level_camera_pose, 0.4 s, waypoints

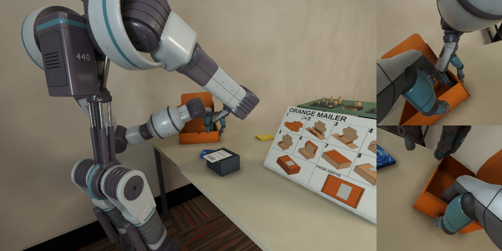R 160 449 1216, 0 100 1, -100 0 6, 6, tips 22 47 151, 30 74 153, 6 75 152. L 91 349 1103, 11 91 40, -22 42 -88, 54, tips 22 -20 154, 30 -94 155, 6 -96 154. Base. Camera 481, -3 29 96, 100 9 0
R540612554500600501400500506006t500500500i500500500m500500500 L523587526511591540478542412054t500500500i500500500m500500500 B500500500

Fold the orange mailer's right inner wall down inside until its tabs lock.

R540613554499600500400499506014t500493501i500506500m500506501 L508585527513590542472544414055t500501500i500498500
